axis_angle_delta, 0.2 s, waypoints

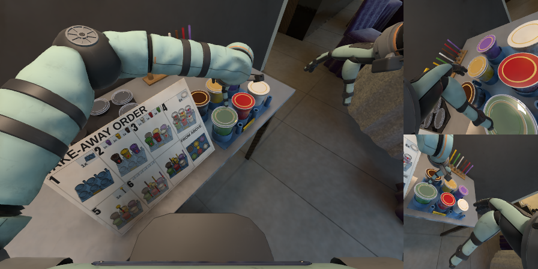R 419 -290 327, 0 0 -100, 97 25 0, 81, tips 9 -24 96, 19 102 98, 3 101 103. L 555 -70 180, 0 1 -100, -97 -24 -1, 81, tips 13 23 96, 18 -101 97, 4 -102 98. Base. Head 0 52. Camera 108 -3 584, 56 0 -83, 0 -100 0

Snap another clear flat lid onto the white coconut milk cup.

right position: 0.1 0.1 0.0; rotation: -0.94 -0.29 0.16 0.1; thumb: 0.0 0.0 0.0; middle: 0.0 0.0 0.0
left position: 2.5 4.5 1.2; rotation: 0.02 0.03 -1.00 1.4; thumb: -0.1 0.0 0.0; index: 0.0 0.0 0.0; middle: 0.0 0.0 0.0
base: 0.0 0.0 0.0
